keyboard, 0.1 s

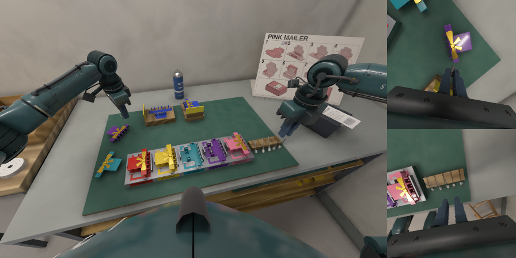R 308 355 328, 0 100 0, 97 0 23, 14. L -280 383 455, -3 100 4, -67 -5 74, 7. Base. Head 0 46. Camera 1310, 0 72 70, 100 0 0

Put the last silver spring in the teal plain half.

L> d22 s14 q5 x7
